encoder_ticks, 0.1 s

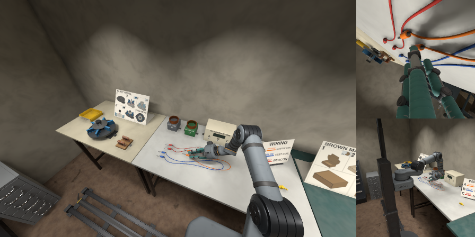R joints 14 -30 72 97 -68 -63 121, 547 304 42, -4 82 -57, 1 -57 -82, 30. Torso joints 858. Base. Camera 19 201 842, 71 29 -64, 37 -93 0
2212,1701,2863,3157,1276,1336,3426,30,858,0,0,2048

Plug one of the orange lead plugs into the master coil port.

2193,1707,2896,3116,1279,1347,3429,30,858,0,0,2048
